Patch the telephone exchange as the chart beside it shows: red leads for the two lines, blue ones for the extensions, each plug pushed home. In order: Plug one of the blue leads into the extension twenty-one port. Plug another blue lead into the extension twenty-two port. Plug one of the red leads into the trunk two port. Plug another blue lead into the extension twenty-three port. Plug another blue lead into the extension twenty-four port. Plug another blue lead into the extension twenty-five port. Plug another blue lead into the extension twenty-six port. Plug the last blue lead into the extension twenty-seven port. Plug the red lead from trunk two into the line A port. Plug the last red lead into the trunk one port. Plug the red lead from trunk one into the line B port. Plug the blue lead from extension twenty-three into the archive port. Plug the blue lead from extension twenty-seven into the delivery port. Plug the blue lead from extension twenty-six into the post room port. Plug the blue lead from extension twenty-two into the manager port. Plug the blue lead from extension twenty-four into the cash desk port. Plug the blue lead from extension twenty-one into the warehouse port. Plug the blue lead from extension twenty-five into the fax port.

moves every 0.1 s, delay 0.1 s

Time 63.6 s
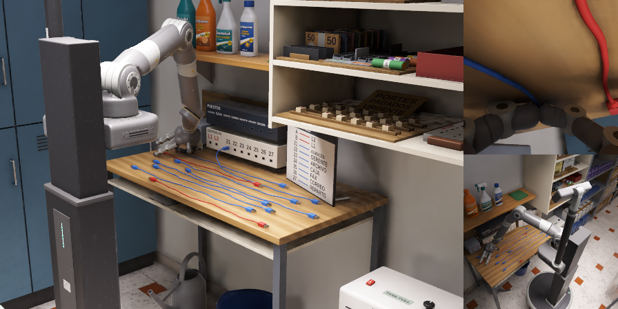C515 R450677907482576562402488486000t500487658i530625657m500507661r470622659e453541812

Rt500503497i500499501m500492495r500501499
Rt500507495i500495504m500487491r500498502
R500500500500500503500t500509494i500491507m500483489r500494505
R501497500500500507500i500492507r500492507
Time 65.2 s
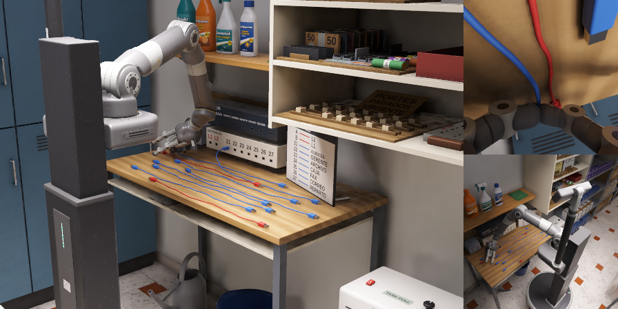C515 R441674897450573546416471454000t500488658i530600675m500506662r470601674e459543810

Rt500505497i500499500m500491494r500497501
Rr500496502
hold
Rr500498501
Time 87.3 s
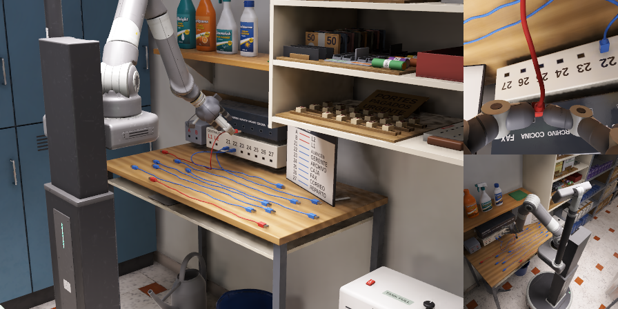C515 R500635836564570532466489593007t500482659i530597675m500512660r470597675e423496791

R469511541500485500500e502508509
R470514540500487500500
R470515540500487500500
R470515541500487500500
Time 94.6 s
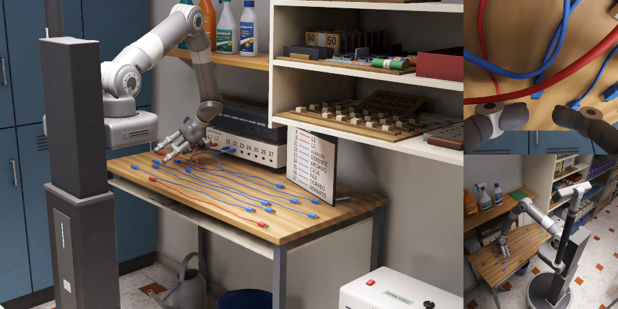C515 R449668868451582531437491422022t500476658i530625657m500522660r470625657e463527800

R496513501
R496515501500501500500
R498514501
R499512500
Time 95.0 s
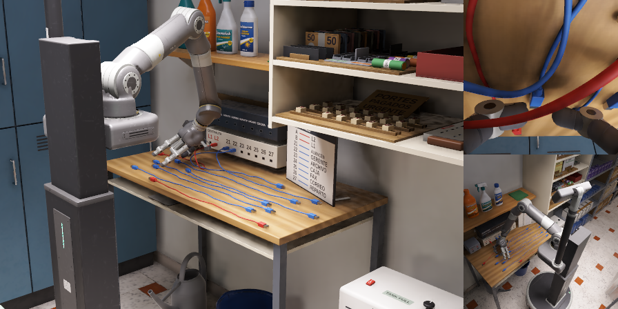C515 R447674869451582531437491423022t500476658i530625657m500522660r470625657e464532802

R500509500
R500505500
hold
hold
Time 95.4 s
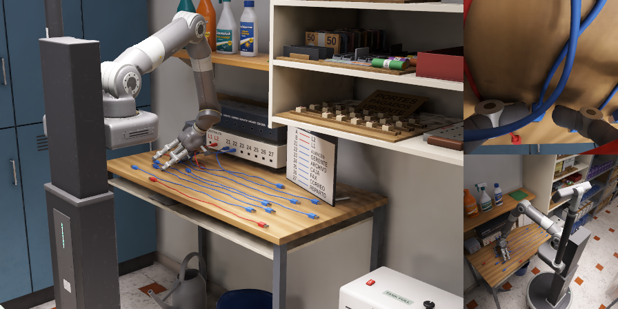C515 R447677869451582531436491423022t500476658i530625657m500522660r470625657e465534802

Rt500504500m500496500
Rt500505500m500495500
hold
Rt500504500m500495500
Rt500503500m500495500
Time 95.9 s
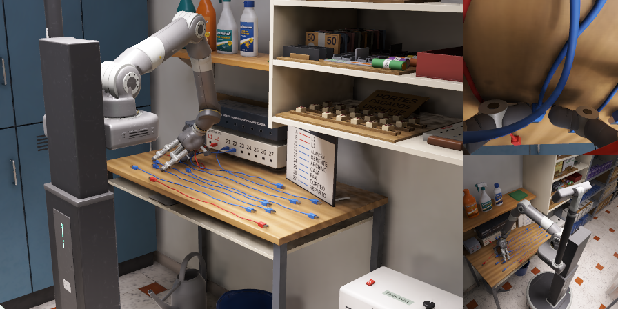C515 R447677869451582531436491423014t500480658i530625657m500517660r470625657e465534802

Rt500503500m500495500
Rt500499500m500499500
Rt500503498i500497502m500495497r500498502
Ri500495504m500494497r500495505
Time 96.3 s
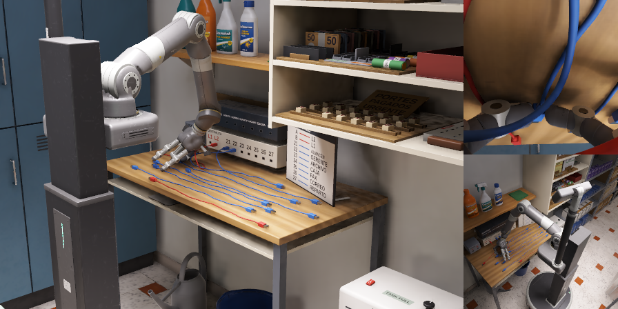C515 R447677869451582531436491423009t500481658i530624657m500514660r470624657e465534802

Ri500494505r500494505
Rr500494505
Rt500504498i500494505m500494497
Rt500505498i500493506m500493497r500495504
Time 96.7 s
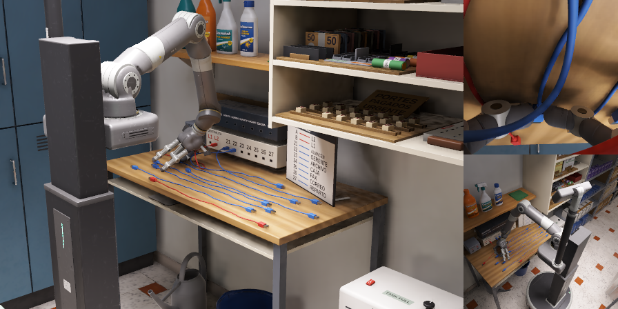C515 R447677868451582531437491423008t500482658i530622659m500513660r470618663e465534802

Ri500492506m500492496r500495504
hold
R500495501501501499500t500506497i500492506m500490495r500497502
R500485501
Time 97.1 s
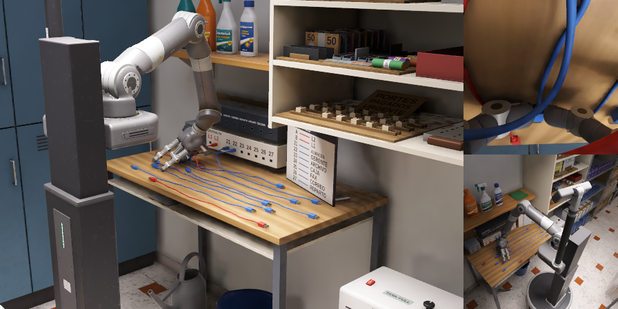C515 R447677868451582530436490423008t500482658i530619662m500513660r470613666e465534802

R497474497501503500500t500508496i500492505m500489494r500498501
R492465493501507500500i500492505m500488494r500496503
R488462490500510500500t500506497i500492505m500491496r500493504
R487464489500511500500t500507496i500492505m500489494r500492505
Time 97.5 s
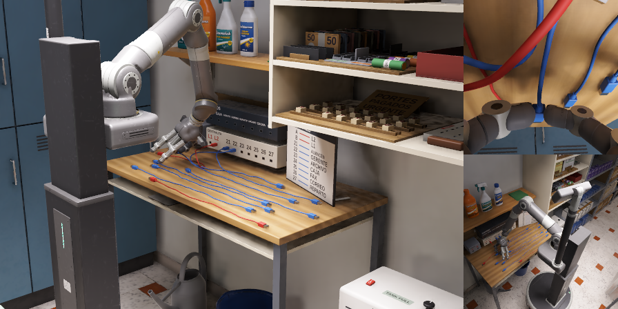C515 R445664867454582535431492429007t500482658i530609669m500513660r470610668e463524798

R489470491500509500500t500508496i500492505m500487493e494470479
R493479493500506500500t500510495i500492504m500485492r500494503
R496487496500504501500t500510494i500493503m500484491
R497495498t500508496i500494503m500488494r500495502
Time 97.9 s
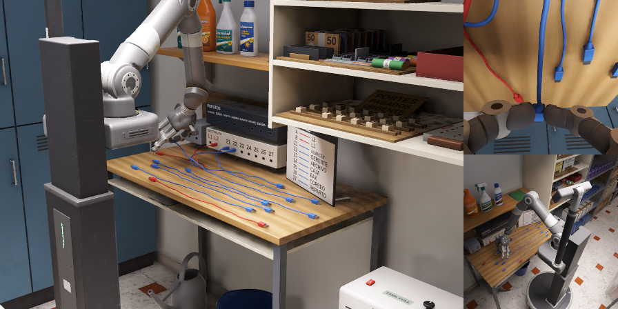C515 R441652863460582541422492439007t500482659i530598675m500513660r470600674e459509788

R499499500t500507497m500490495r500495502
R501500500500499500500r500495502
hold
Rt500506496
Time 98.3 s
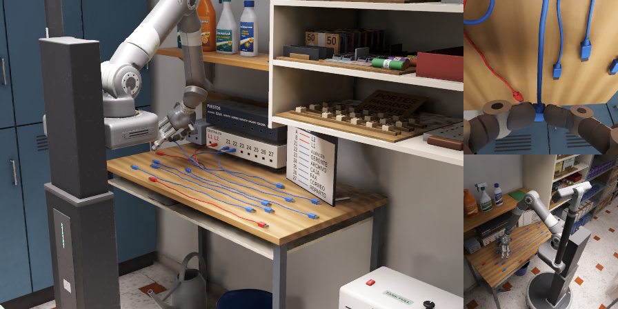C515 R441652863459582541422492438007t500482659i530595676m500513661r470596676e459509788

R499500500500501500500
R499500498500504500500
R499499495500508500500
R499499492500513500500
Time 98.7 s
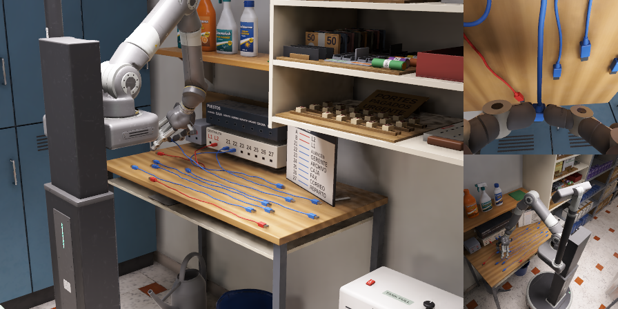C515 R440652862462582543418492443007t500482659i530595677m500513661r470595676e460508787

R499499491500516500500
R502498493500516500500t500508495m500488493
R505497496500515500500t500509495m500486492e498494494
R510496501500516500500t500510494m500485491e485491502
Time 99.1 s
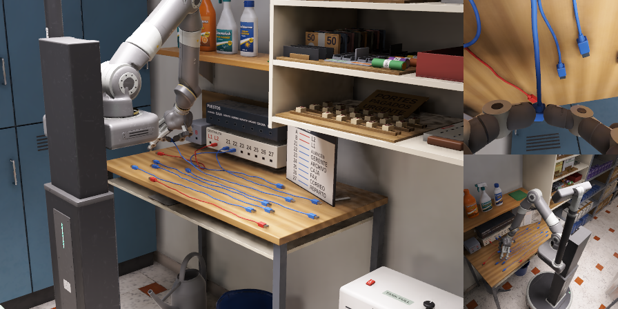C515 R442651859473582551407491465007t500483659i530595677m500513661r470595676e463505781

R515493506500518500500t500511493m500483489e480490505
R519492508500519501500t500512492m500481488e480490505
R521491509501519500500t500513492e479491505
R521491509500518500500e478492506
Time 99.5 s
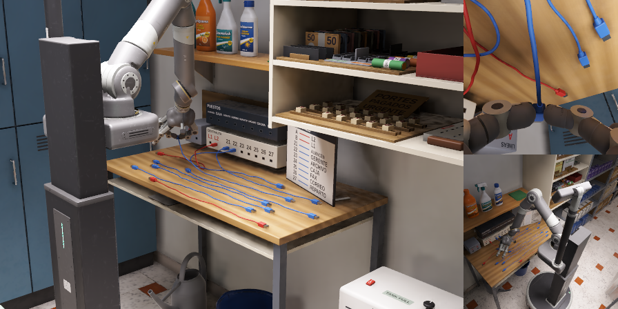C515 R449649862485581556401490488007t500483659i530595677m500513661r470595676e456502783

R522492508500518500500e477492507
R523494504500519499500e477494508
R524496499500519499500e478495507
R526498492500519500500e480496507
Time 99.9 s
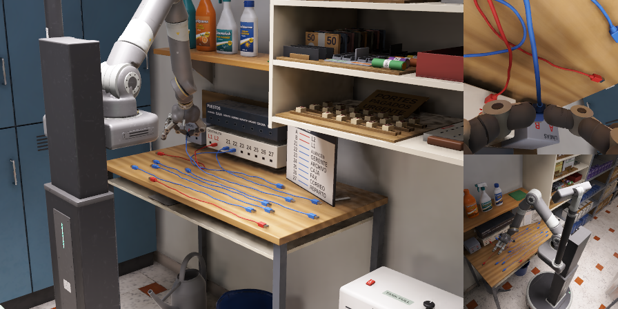C515 R460645864504581558402490520007t500483659i530595677m500513661r470595676e446499786

R527502485500519500500e482498507
R529505479500519499500e486500507
R530508473500518499500e491502507
R533511470500518499500
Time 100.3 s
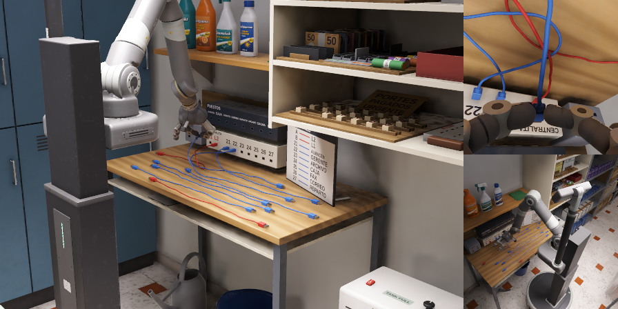C515 R473647856519581555412490546007t500483659i530595677m500513661r470595676e441499788

R535514468500519500500
R538518478500516500500
R542522492500513499500
R541524507500509499500
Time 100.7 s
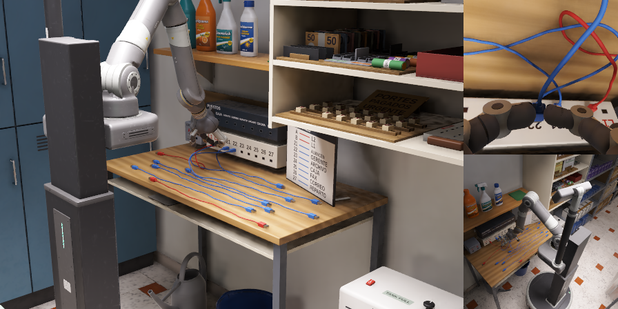C515 R491655846532581549426490566007t500483659i530595677m500513661r470595676e445505793

R534523518
R526518519
R518512515m500480488
R509506509500500500500
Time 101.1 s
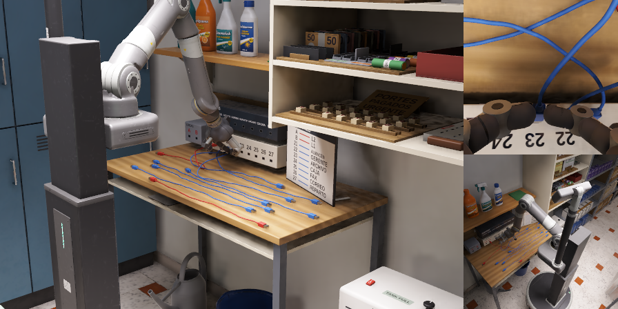C515 R503663854534581548428490569007t500483659i530595677m500513661r470595676e452515798

R503502503
Rt500512493m500482489
R500500500t500508495i500499500m500488493r500499501
Rt500507496m500490494
R501500500500499499500
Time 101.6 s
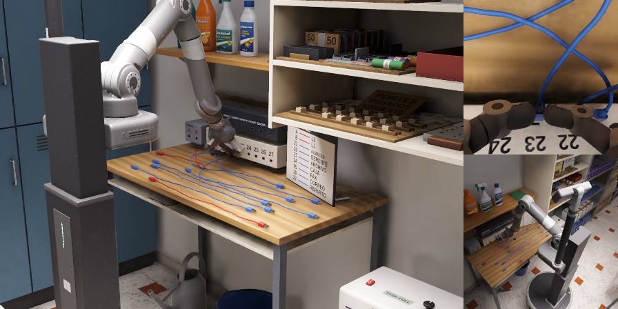C515 R504664855534581547428490569007t500483659i530594677m500513661r470594676e453516799

R502500500500498499500
R503500500500498499500i500501500
R503500500500498498500
R503500501500498499500
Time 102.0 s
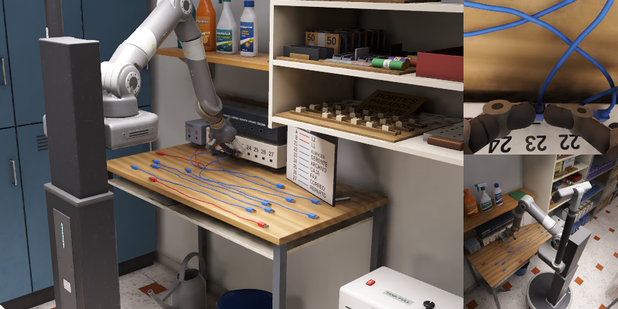C515 R505664855534580548426492567007t500483659i530594676m500513661r470594677e453516799

R503500503
R505500503500500500500
R505500504
R504500504m500488494r500501499
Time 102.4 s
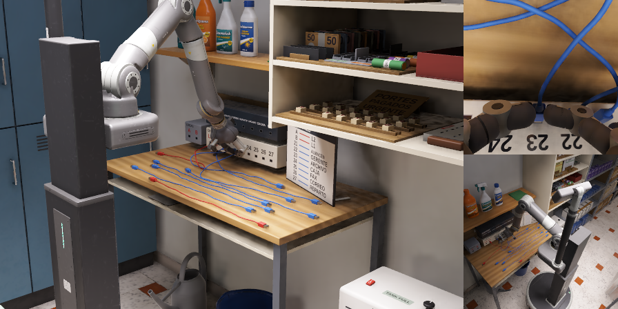C515 R506664856534581548425492566007t500483659i530595677m500513661r470594677e454517798

R504500503t500509495m500487493
Rt500510494m500485491
Rt500511493m500483490
Rt500513493m500481489
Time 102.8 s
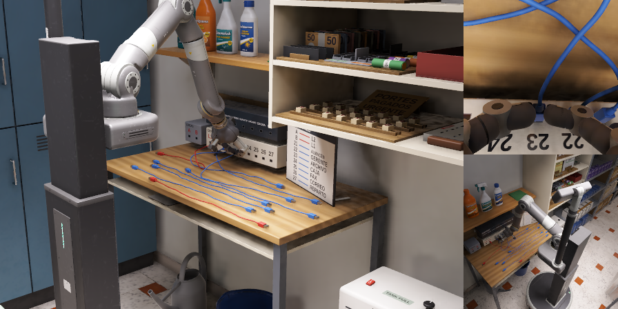C515 R507664856534581548425492566007t500483659i530595677m500513661r470594676e455517798

R502500503t500513492m500479487
R504500506
R506500508
R508499509
R509499511
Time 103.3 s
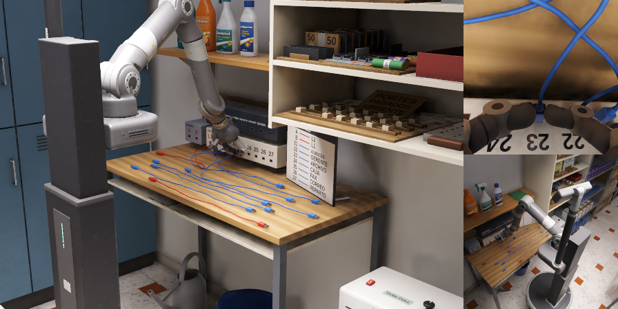C515 R507664857534581548426492566007t500483658i530595677m500513661r470595676e455518799

R509500510
R510500509
hold
hold
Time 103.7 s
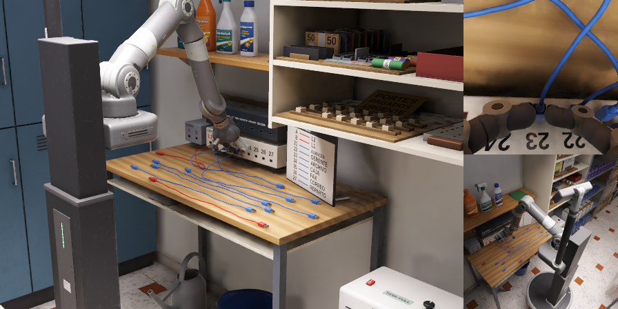C515 R508664858534581548426492566008t500483658i530595677m500514660r470595676e456518799

R505500505504500502500
R501500501508500506500
R501500500509499508500
R501500500509499508500t500513493m500479488
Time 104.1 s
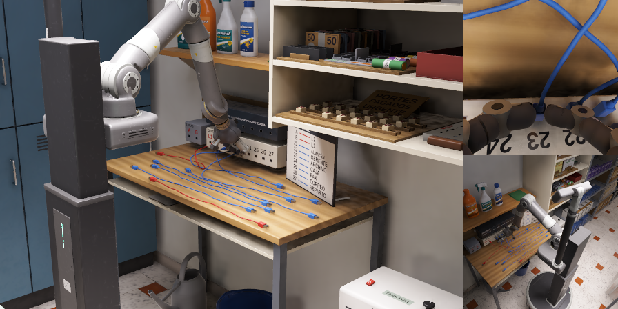C515 R508664858530579554426483566008t500483658i530595677m500514661r470595676e461518795

R501501500508500507500t500508495i500508496m500486491r500508496
R501501501507500506500t500500498i500517491m500498496r500517491
R501500501t500494500i500528482m500507499r500523487
R501500500t500493501m500508500r500517489
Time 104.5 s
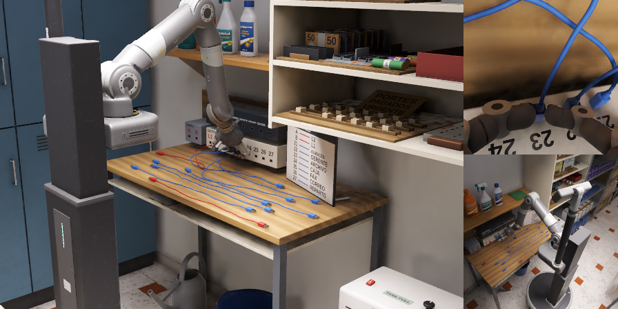C515 R508664858523575562428470563008t500483657i530606671m500514660r470606671e473520786

R499500499t500493501i500512491m500508501r500515489
R497499497t500496500i500505495m500504500
R492493493t500499500m500501500
R486486488500499500500
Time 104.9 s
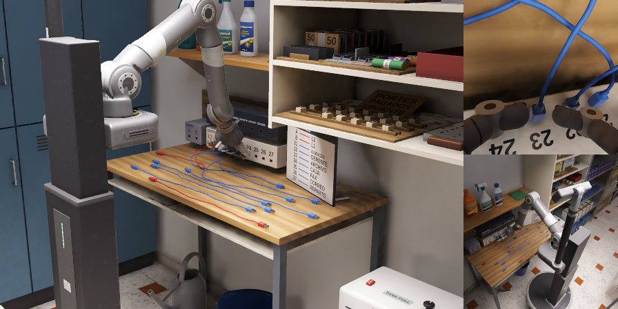C515 R507664857522575562428469563022t500476658i530623659m500522660r470623658e474520784

R477480482500496500500
R472479479499493499500
R476486483499488499500
R481494490498483498500
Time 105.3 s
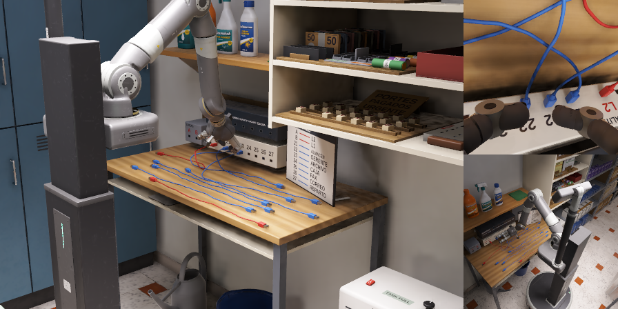C515 R496655848516575564421471555022t500476658i530624657m500522660r470624657e470509778

R487500493498482498500
R487502495498482498500
R488502496498482498500e515503483
R488502496498481498500e515504484
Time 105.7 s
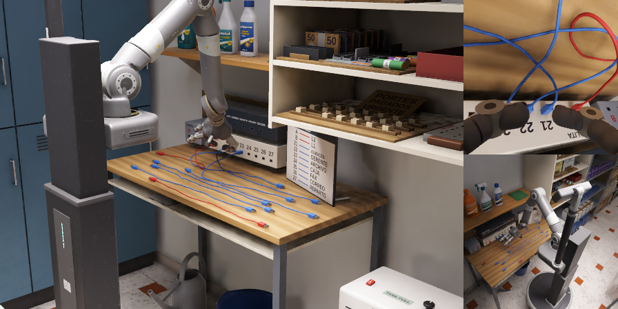C515 R490655846504577564410475535022t500476658i530624657m500522660r470624657e473508774

R489502495498482498500
R488502496498482498500
R487502497499482498500
R488502496499482498500
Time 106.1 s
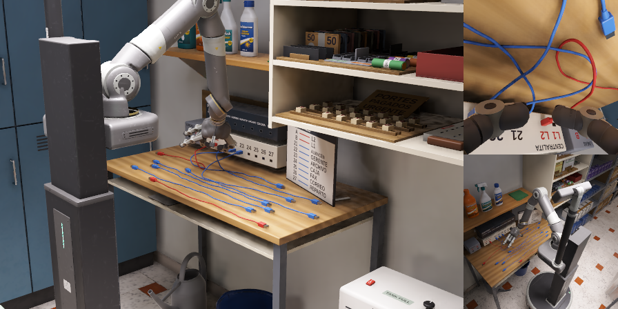C515 R484656844488579561402480506022t500476658i530624657m500522660r470624657e478510768

R488502496499482498500
R487502496499482497500
R487502496500482497500
R488502496500482498500
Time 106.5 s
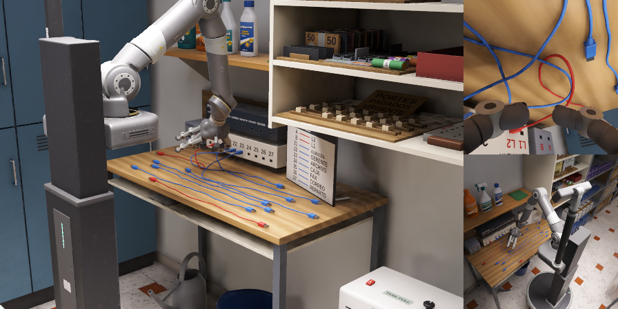C515 R479657842477580556403484482022t500476658i530624657m500522660r470624657e478510770

R488502496500482498500
R487502497500482497500
R485504496500483497500
R483507494500483497500
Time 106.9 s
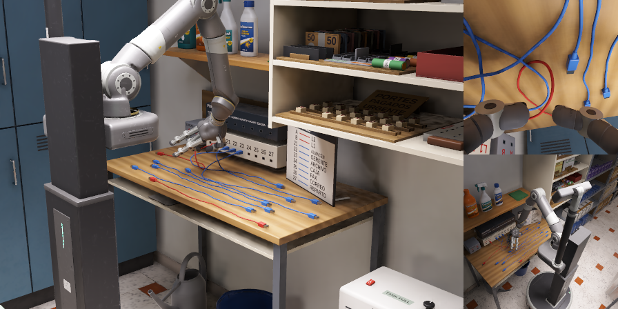C515 R472658840465581547412489453022t500476658i530624657m500522660r470624657e475511775

R480515492500486498500
R477522490501490498500
R480521491501494499500
R487515493
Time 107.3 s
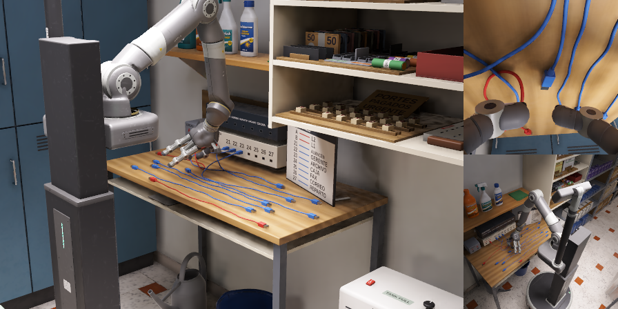C515 R464665836460582542421492439022t500476658i530624657m500522660r470624657e476515777

R493508497
hold
hold
hold
R498507501500502500500
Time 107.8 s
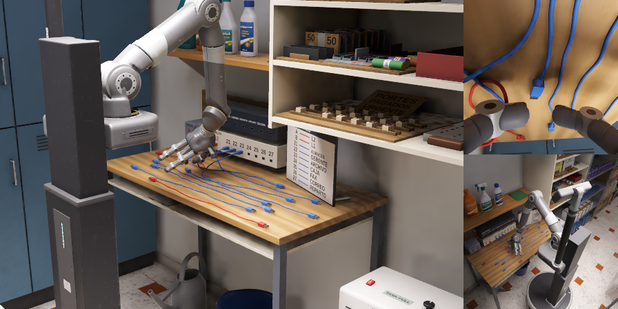C515 R461668835460582541421492439022t500476658i530624657m500522660r470624657e478518778

R497514502500503500500
R498515502
R499513501500501500500
R499511500
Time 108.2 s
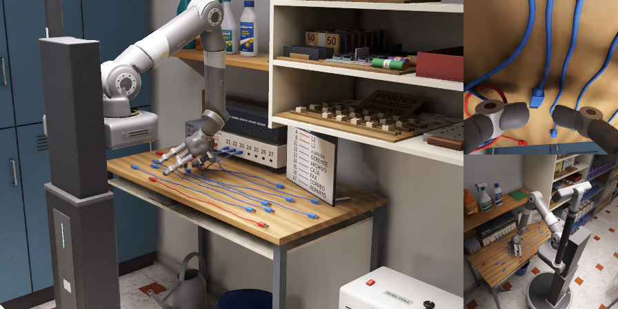C515 R460673836460581542420492441022t500476658i530624657m500522660r470624657e481522779

R500510499
hold
hold
R500500500
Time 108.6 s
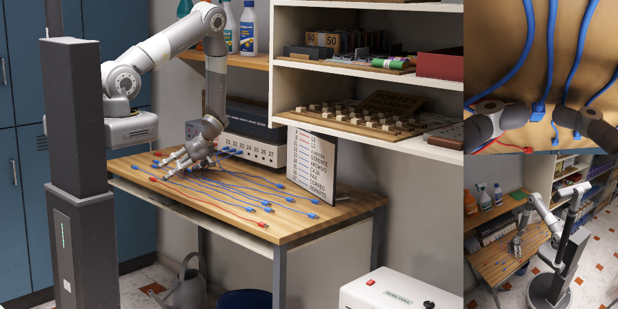C515 R460677836461581543419492442022t500476658i530625656m500522660r470624657e483526779

Rt500505500m500496500
Rt500506500m500495500
Rm500495500
Rt500504500m500495500
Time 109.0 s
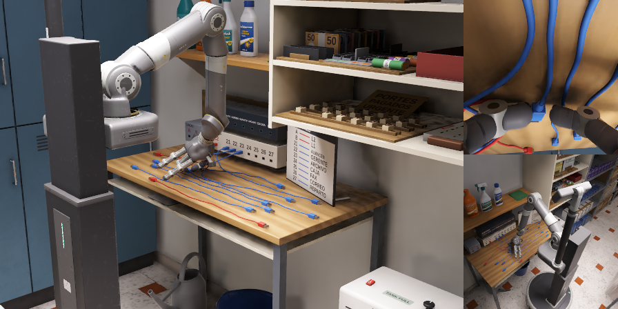C515 R460677836461582542419491442013t500481658i530625656m500517660r470624657e483525779

Rt500503500m500495500
Rt500503500m500495500
Rt500501498i500499501m500496498r500499500
Rt500503498i500497503m500494497r500496503
Ri500496504r500494505
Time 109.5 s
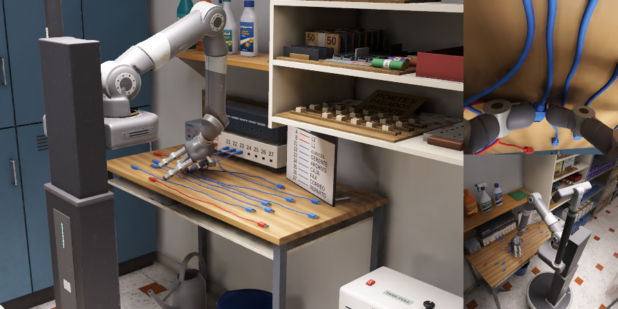C515 R460677836461582543419492442009t500482658i530625656m500515660r470623658e483525779

Ri500494505r500496503
Rt500504498i500493506m500494497r500496504
Ri500493506m500493497r500495504
Rt500505497i500492506m500492496r500494504
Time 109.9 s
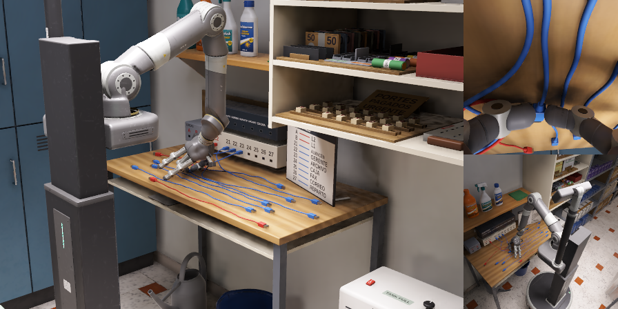C515 R460677836461582542419491442008t500483658i530622659m500514660r470619662e483525780

R500499501
R501489501500502499500t500506497i500492506m500491495r500495503
R504478501500504499500i500492506m500490495r500496503
R510471500501509500500t500507496i500493505m500489494
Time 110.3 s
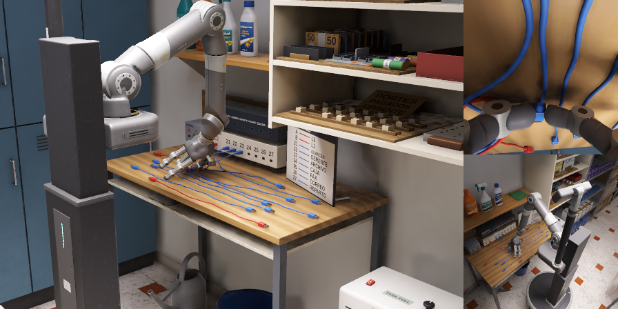C515 R460675836461582542419491442008t500483658i530616664m500514660r470612666e482523779

R515470500501514500500i500494504m500488494r500496503
R518478500500517500500t500508496i500495503r500496502
R519487501500518500500i500496503m500487493r500496502
R519494501500518501500t500509495i500496502m500486492r500496502
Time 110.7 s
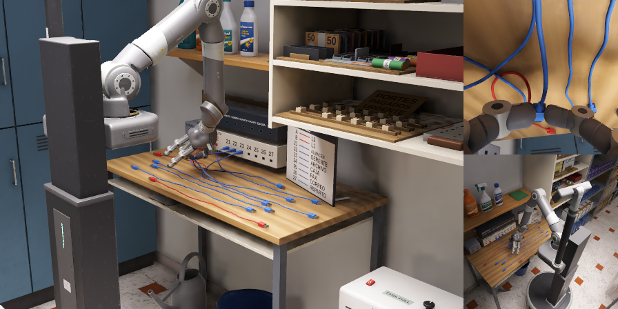C515 R466663836471582549409492459007t500483658i530608669m500513660r470608669e479513771

R519497501501519501500i500496502m500485492r500497502
R518498501501519500500
R519498501500518500500t500510494i500497502m500484491r500497502
R519498501500518500500t500511494i500497502m500483490r500496502
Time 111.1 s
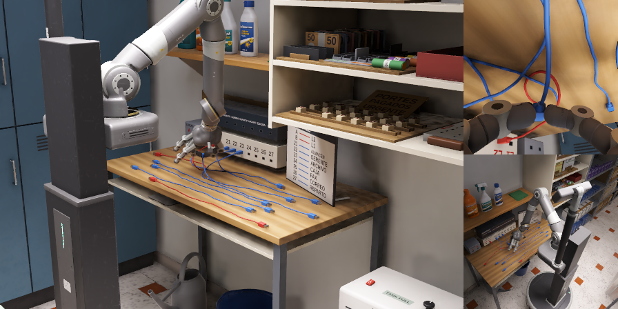C515 R475661837485581556401491487007t500483658i530603672m500513660r470604672e480511767

R519497501500519500500t500511493i500496502m500483489r500496502
R519497501500519499500
R518498502500518499500t500512492i500496502m500481488r500496502
R519498502500518500500
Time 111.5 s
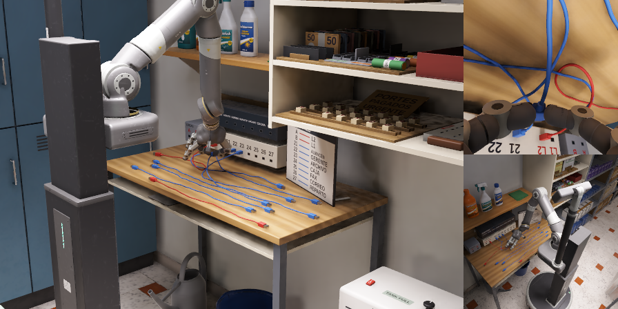C515 R484660837501582558402490515007t500483658i530599674m500513660r470600674e476509771

R519498502500519500500i500497502r500496502
R519498501500519499500
R518498502500519499500
R520498503500519499500
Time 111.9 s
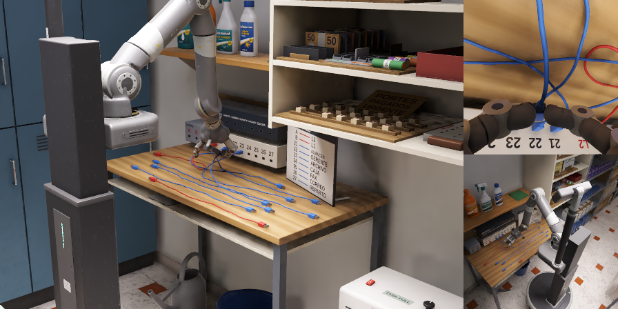C515 R492660838517582555410490542007t500483658i530597676m500513660r470596676e470508777

R522500505500518499500
R526506512500515500500
R529511517500512500500
R525511517500507499500
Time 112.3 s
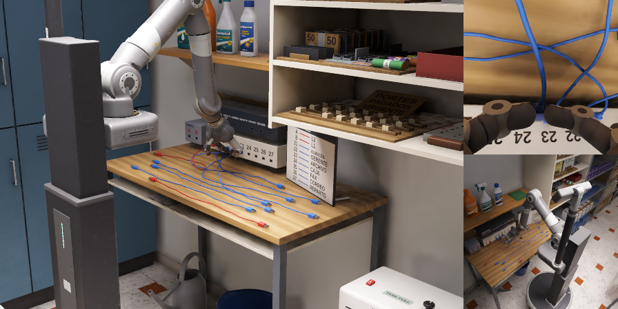C515 R505661842532581549426489566007t500483658i530596676m500513660r470595676e465511786

R517508512
R507504506
R502501502500500500500
hold
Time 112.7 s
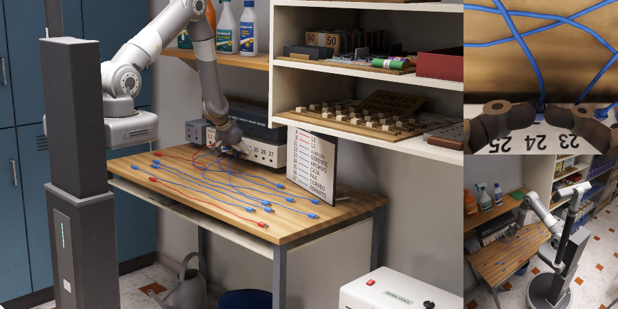C515 R511664846534581547428490569007t500483658i530596676m500513660r470595676e466515788

hold
R500500500
hold
R501500500
R502500500500499499500
R502500501500498499500
R502500501499497499500
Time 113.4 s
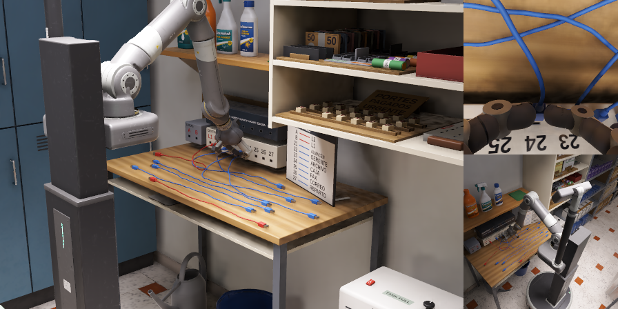C515 R511664846534581548427491568007t500483658i530596676m500513660r470595676e466515788

R502500500499497499500
R503500500500498499500
R503500501500498499500
R503500501
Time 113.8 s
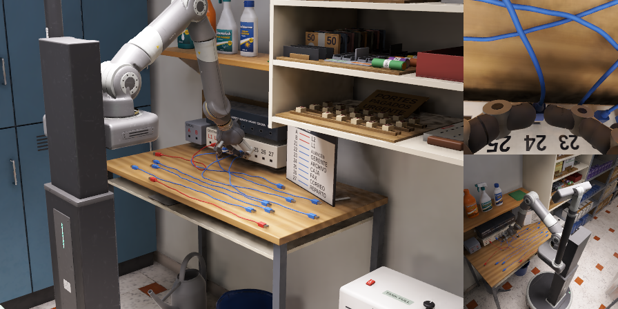C515 R512664847534581548425492565007t500483658i530596676m500513660r470595676e467515788

R503500501
R503500502
R504500503
R505500505
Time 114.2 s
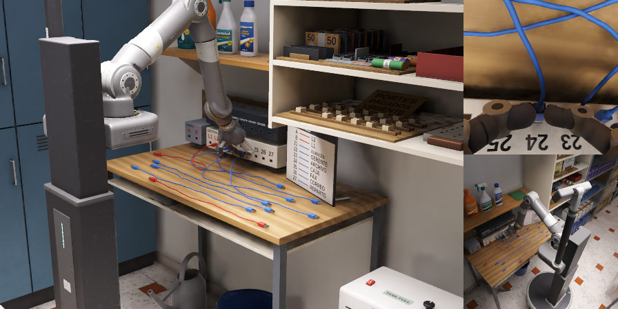C515 R513664847533581548424493565007t500483658i530596676m500513660r470595676e468516788

R505500505
hold
hold
R503500505
